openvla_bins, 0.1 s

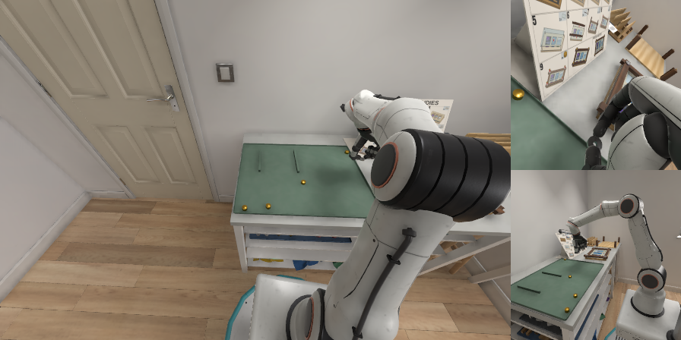R 473 -46 757, -1 71 71, 99 -7 9, 7, tips 25 45 155, 25 84 157, 9 63 92, -14 60 82, -31 58 74. Base. Camera 609, 0 -70 -71

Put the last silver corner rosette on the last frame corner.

148 135 122 128 129 129 0 128 128 128 128 128 128 128 128 128 128 128 128 128 128 128 128 128 128
